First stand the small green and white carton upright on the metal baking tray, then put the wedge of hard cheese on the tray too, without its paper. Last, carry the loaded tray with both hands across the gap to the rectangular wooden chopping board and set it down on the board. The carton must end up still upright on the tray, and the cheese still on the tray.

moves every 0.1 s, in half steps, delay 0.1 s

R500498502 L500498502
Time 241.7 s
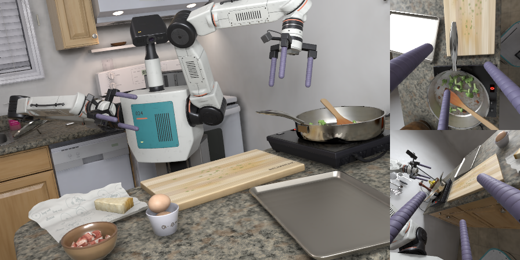C512 R436558600581515443442500418116e304550691 L564545568475591468442512580116e490492628

R500494502 L500494502
R500482502e500482498 L500480502e500484498
R500464502e500466498 L501464504e500466498
R501452504e502454498 L501452504e500456500
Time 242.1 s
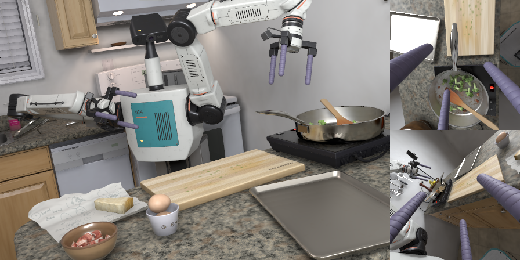C512 R436555599581515443442500418116e304548692 L564542568475591468442512580116e491491629

R501446504e502450502 L501446504e503456504
R500452502e502454500 L500452502e500460500
R500458502e502458498 L500458502e500460498
R500460502e499460496 L500458500e500460498
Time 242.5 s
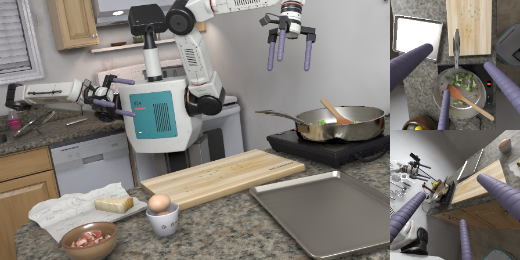C512 R436543600581515443442500418116e304535692 L564531568475591468442512580116e491479629

R500462502e499462496 L500460502e499460496
R500472502e499470494 L501472504e496466490
Re499486494
hold
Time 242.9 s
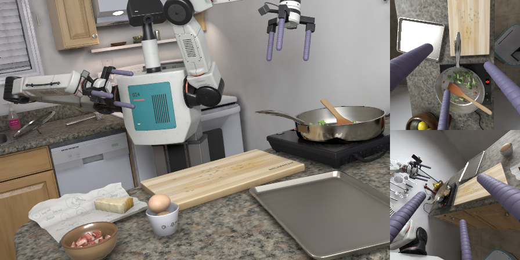C512 R436538600581515443442500418116e304529692 L564525568475591468442512580116e491472629

hold
R503496504
hold
L500498500
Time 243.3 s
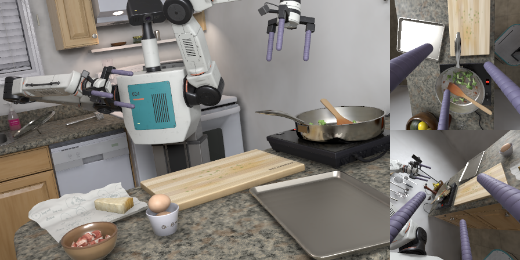C512 R436538600581515443442500418116e303529691 L564525568475591468442512580116e490472628

L496504490500500498500
L490514477502498498492
L481528457503498495500
L475538435505498491484e468534457
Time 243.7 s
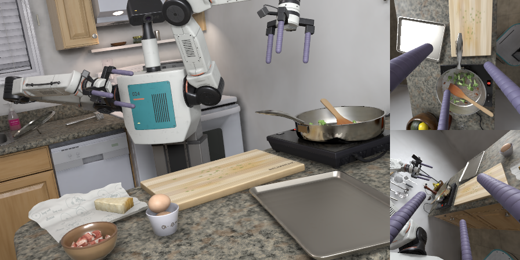C512 R436538600581515443442500418116e303529691 L562528563477592469441512580113e488474625

L471546422504496489500e463544447
L468550418504496489493e465546449
L466550418504496489500e467548451
L468550418504496489493e470550452
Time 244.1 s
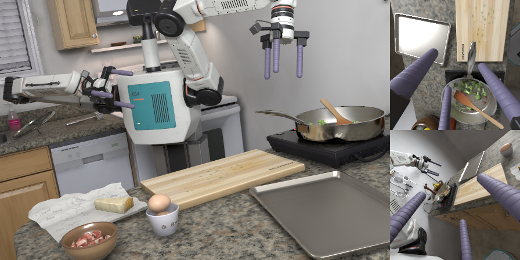C512 R436538599581515443442500418116e303529691 L555540544486595472440514579093e481484614

L468550416504496489500e476550455
L468550416504496489492e481550457
L468550416504496489500e483552458
L468550416504496489493e487554458
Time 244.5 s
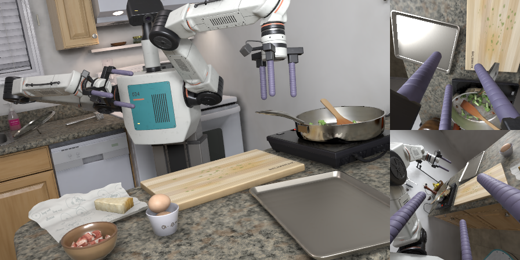C512 R436538600581515443442500418116e303529692 L548550528493597476439515578078e477492607

L468550416504496489500e493556459
L468550418502496489492e497556460
L468550418502496489500e503558459
L470550418504496489493
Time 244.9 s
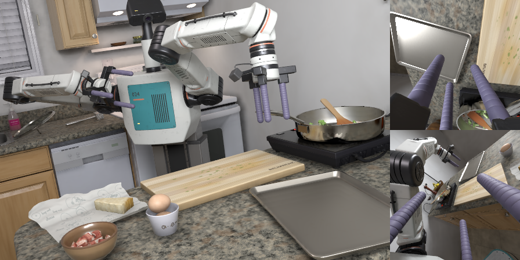C512 R436538600581515443442500418116e303529692 L540563506503598480438518576063e476507596

L470554418504496489500
L471558422502496489492
L472562428502496489500e530570459
L477562433502496489494e538574459
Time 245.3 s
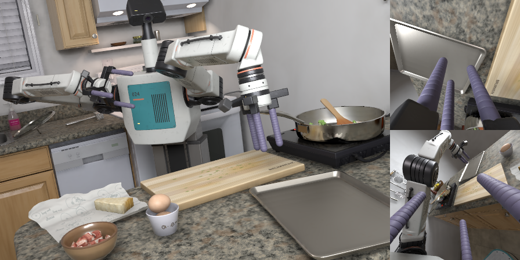C512 R436538600581515443442500418116e303529692 L533576489512598485437519575048e482520587

L480560442502496489500
L484552452503498491500
L488540465501498494500
L492528477499498496500
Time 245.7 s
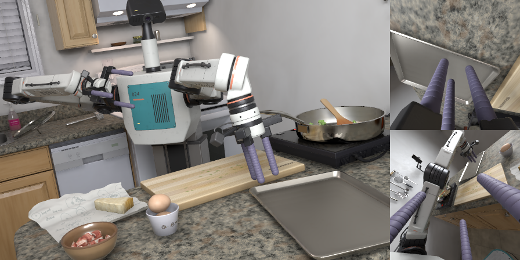C512 R436538599581515443442500418116e303529692 L529588478518598488437521575042e489530582

L496514488
L500502498500500500497
L501496504
hold
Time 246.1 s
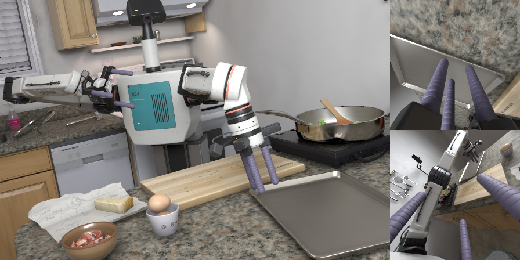C512 R436538600581515443442500418116e303529692 L528591475520597489436522574042e496535579

hold
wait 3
L501496506
L499496508
hold
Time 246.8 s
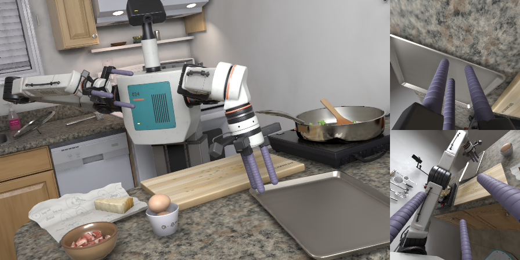C512 R436538600581515443442500418116e303529692 L528590475520597488437522574039e495535580

hold
hold
L503508506
L503518506
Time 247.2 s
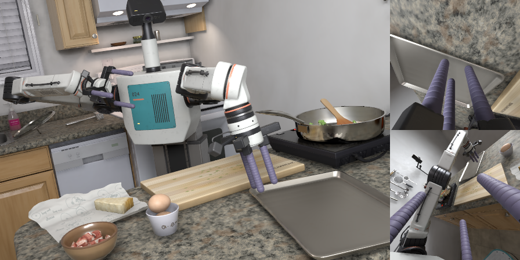C512 R436538600581515443442500418116e303529692 L528590476520597488437522574039e494534580

L501534504
L501546504
L501548506
L501540504
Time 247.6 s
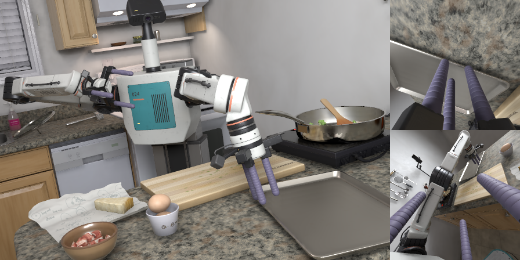C512 R436538600581515443442500418116e303529692 L528599476520597488436522574039e492537579

L501530504e496526499
L501522504498500498494e495522495
L501512504e499514496
L501504506500500500500
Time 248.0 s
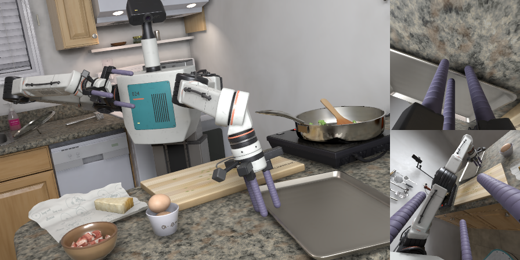C512 R436538600581515443442500418116e303529692 L528606476520597488437522574035e490541579

L503500504
hold
hold
L501500504500500500493
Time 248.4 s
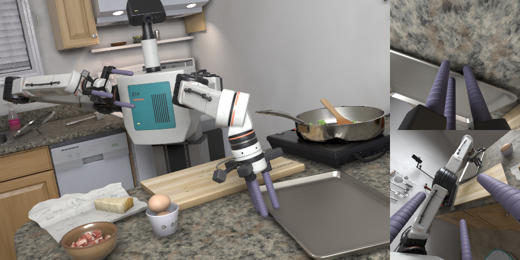C512 R436538600581515443442500418116e303529692 L528606476520597488437522574033e490541579

hold
L503500504498500500481
hold
L503498504500500500500
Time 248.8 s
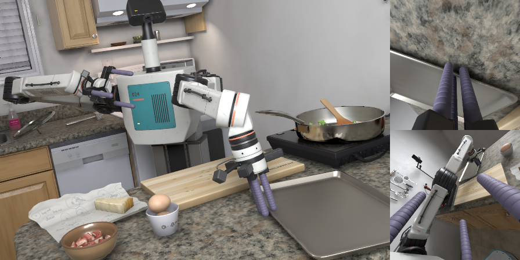C512 R436538600581515443442500418116e303529692 L528606476520597488437523574017e489541579

hold
hold
L501498504
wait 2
L501498504500510500500
L501498504500520500500
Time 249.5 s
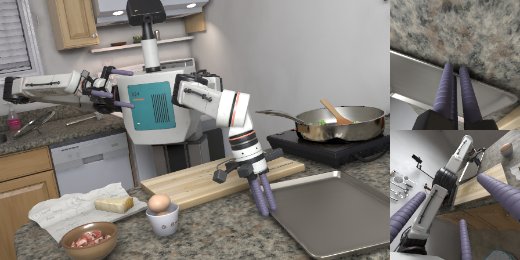C512 R436538600581515443442500418116e303529692 L529606476520597488437522574017e490541579

L501498508500522500500
L500498512500520500500
L501498520500522500500
L504500526500526500500
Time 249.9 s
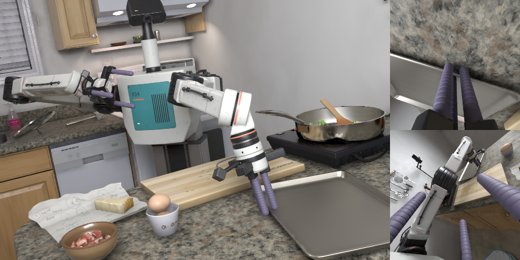C512 R436538600581515443442500418116e303529692 L529606477519597485446523581018e485539580

L508500533502532502500e471494509
L511500541502536500500e469488509
L515500542502540500500e472484513
L517500542502542500500e483488507
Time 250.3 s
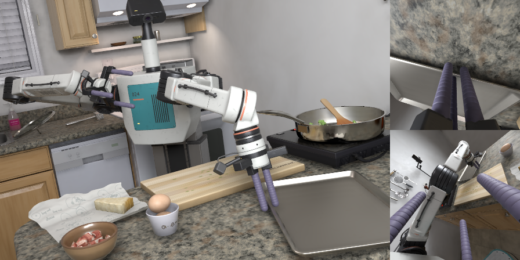C512 R436538600581515443442500418116e303529692 L531606484516597481463523590020e476536584

L521500539502542500500
L522500537502540500500
L524500535502540500500
L528500536502542500500
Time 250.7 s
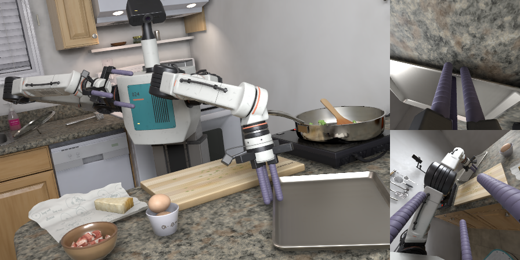C512 R436538600581515443442500418116e303529692 L535606492510597477489524597022e472532586

L530500534502542500500e514490498
L532500531502542500500e521494492
L533500527502542500500e527492491
L535500527502542500500e531492491
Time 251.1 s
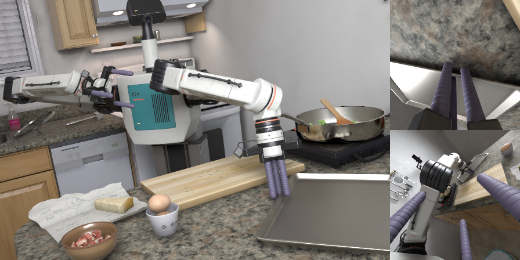C512 R436538600581515443442500418116e303529692 L541606499504597476516523596023e474528587

L536500524502540500500e537492490
L538500522502540500500e539496489
L540500520502542500500e544500487
L541500517500542500500e547500488
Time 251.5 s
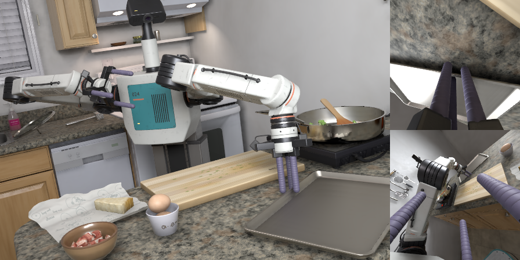C512 R436538600581515443442500418116e303529692 L549606504497597476542523588024e481526585

L541500513502542500500e549500490
L538500512502540500500e551504488
L534500509500534498500
L527500506500528498500
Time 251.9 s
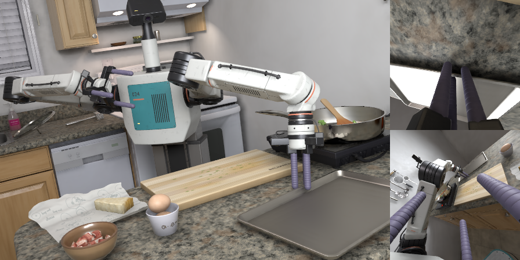C512 R436538600581515443442500418116e303529692 L558606506490597478564523573024e490525583

L519500503502522500500
L512500502500516500500
L507500503500512498500
L503500504502506498508
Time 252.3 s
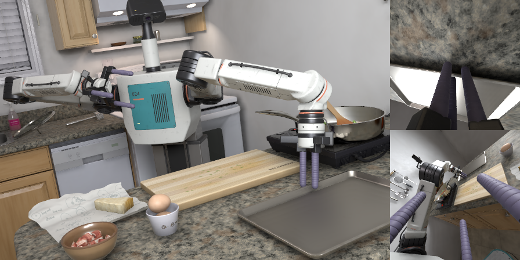C512 R436538600581515443442500418116e303529692 L562606507487597479573523564024e496525582

L498498502502492500500
L498498502502478500500
L499496504500476500500e482508501
L499496504500482500500
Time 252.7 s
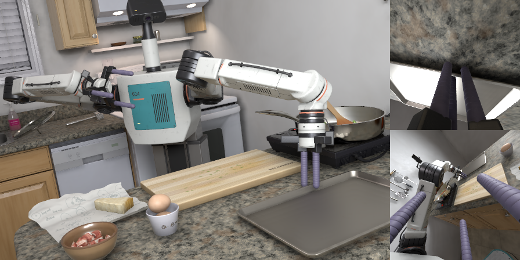C512 R436538599581516443442500418116e303529692 L562606507490597479567522570023e494525582

L499498504500488500500
hold
hold
hold
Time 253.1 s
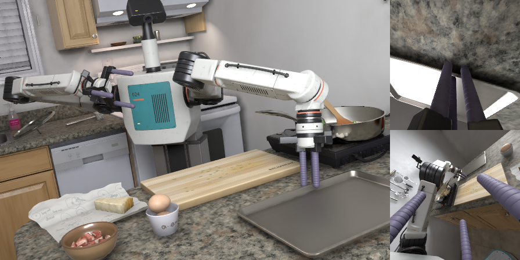C512 R436538600581515443442500418116e303529692 L562606507491597478562523575023e493525582

L491498497500498498500
L480498491501496496510
L463498482505494491503
L449500474506492487505
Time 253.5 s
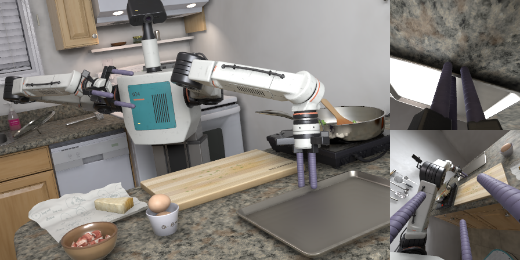C512 R436538600581516443442500418116e303529692 L560606506494598479561521576023e491526582

L440500469506490487500
L440500471506490487500e454532504
L452498478504492489500
L465500486503494491500
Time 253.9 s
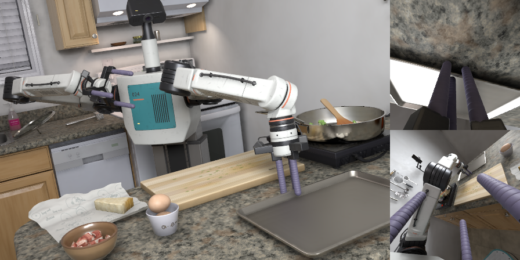C512 R436538600581515443442500418116e303529692 L547607499505599484557511581028e481530583

L477498498
L479498510500498500497
L473498519
L464498524
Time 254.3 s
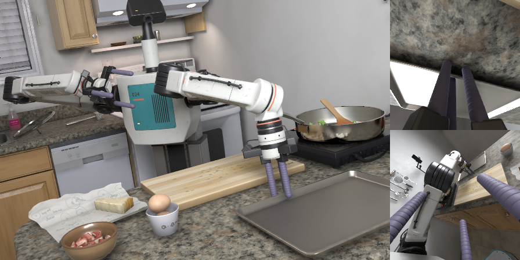C512 R436538600581515443442500418116e303529692 L542606498508598484555509583029e476532585

L473500521e480488512
L489500510e505476505
Le519466503
Le525464502
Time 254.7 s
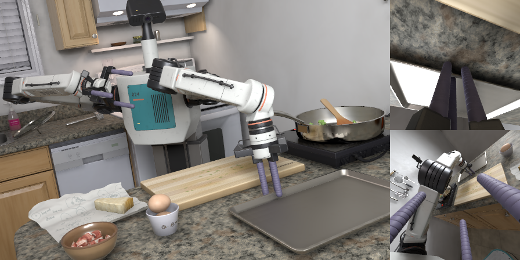C512 R435538600581515443442500418116e303529692 L537606501508598484555509583025e472528588

Le525466504
L500498502e525468504
Le527468504
Le529468505
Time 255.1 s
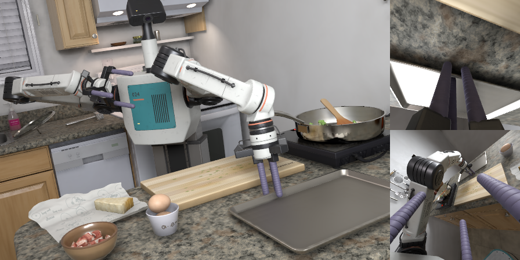C512 R436538600581515443442500418116e303529692 L537607501508598484555509583025e478518589

Le529470505
Le531472505
Le531474505
Le533476505
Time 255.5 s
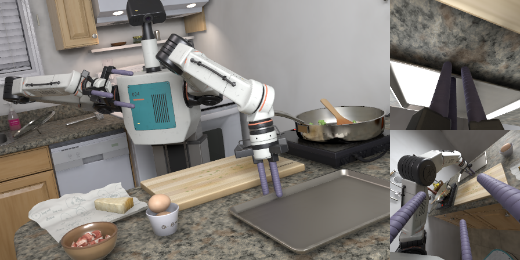C512 R436538600581515443442500418116e303529692 L537607501508598484555509583025e484510591

Le533478505
Le535480504
Le536480506
Le535482504
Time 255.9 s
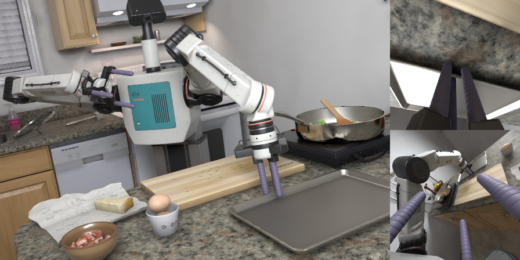C512 R436538600581515443442500418116e303529692 L537607501508598484555509583025e490506592

Le535484504
L497498505e535486504
L484496513e518482511
L466498526e492480515
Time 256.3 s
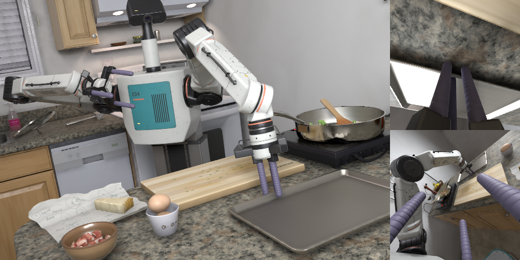C512 R436538600581515443442500418116e303529692 L537607501508598484555509583025e498501594

L458498537500500500497
L459498545
L463498547
L466500550
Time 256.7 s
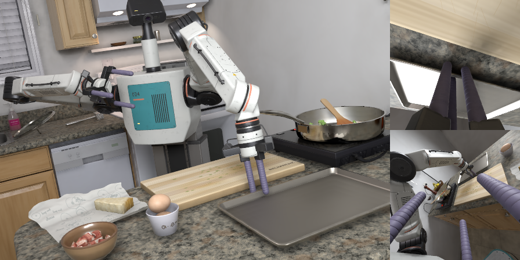C512 R436538600581515443442500418116e303529692 L529606509508598483555509583023e494495599

L470500550
L471500547
L478498538
L481500534
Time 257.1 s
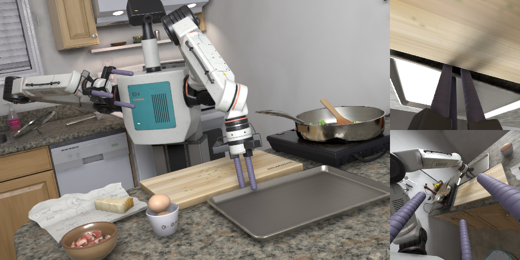C512 R436538599581516443442500418116e303529692 L523606517508598483555510583023e489489605

L489504520
L497506507
hold
hold
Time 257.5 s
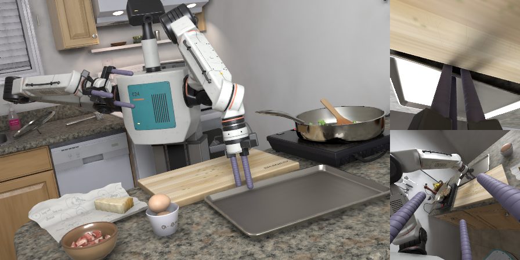C512 R436538600581515443442500418116e303529692 L521607520508598483555509583023e487488607

hold
L501500504502500500484
hold
hold
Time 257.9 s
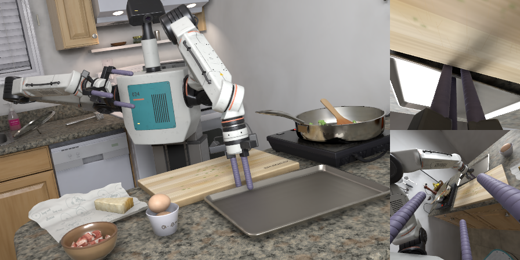C512 R436538600581515443442500418116e303529692 L521607520508598484555509583023e487488606

hold
hold
hold
hold
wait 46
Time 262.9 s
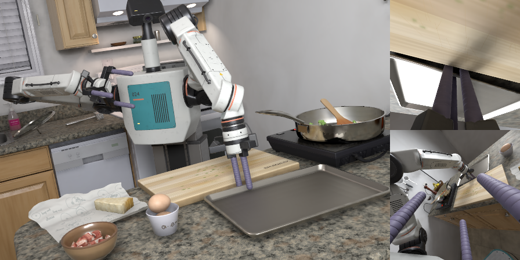C512 R436538600581515443442500418116e303529691 L521607520508598484556508582019e487488606

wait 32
L501494504502498502500
L499486504505498503500
L499474504509496507500
L497462505512496508500
L491468508509496507500
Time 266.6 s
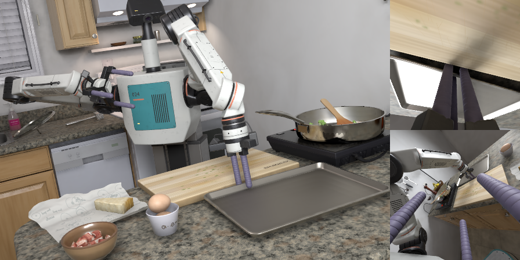C512 R436538599581515443442500418116e303529692 L521605520506599488556506582019e489488606

L484478511507496505500
L474488516
L471492519
L469496521
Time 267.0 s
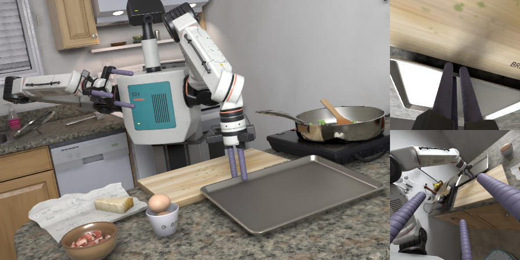C512 R436538599581515443442500418116e303529692 L518600522503600494555503583018e489487608

L471498519
L476500514
L482500511498502500500
L489500508
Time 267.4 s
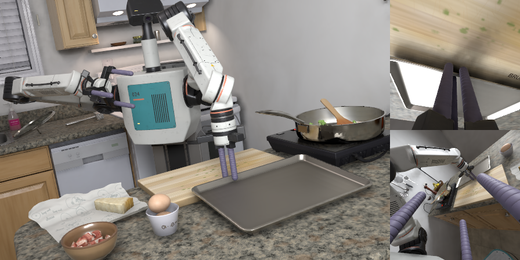C512 R436538600581515443442500418116e303529692 L511600526503600493554504584018e484485611

L495500507500502500510
L497500509502500500508
L496498511
hold
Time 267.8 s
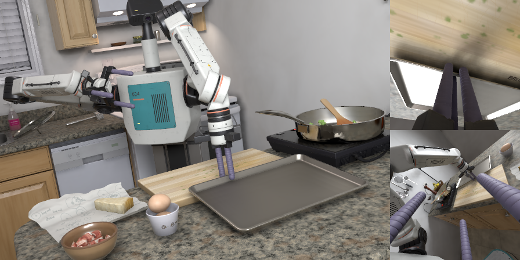C512 R436538600581515443442500418116e303529692 L510600527504600493555504584025e483484612

L501496504
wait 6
L502500502
hold
hold
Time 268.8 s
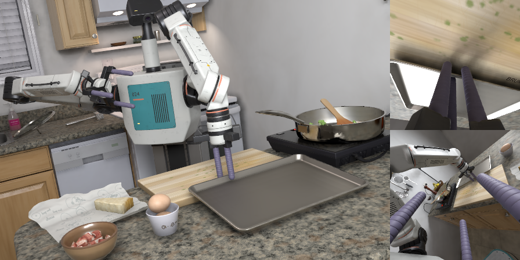C512 R436538600581515443442500418116e303529692 L510600527504600493555504584026e483484612

hold
L509498505
L518498509
L531498515
L540498522
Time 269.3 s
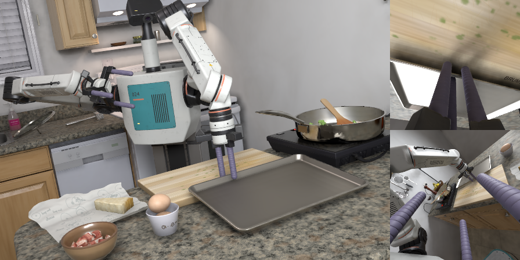C512 R436538600581515443442500418116e303529692 L512600528504600493555504584026e484484612

L538498520e512496502
L527498518e506498501
L511498516e500498502
L493496519e493496507
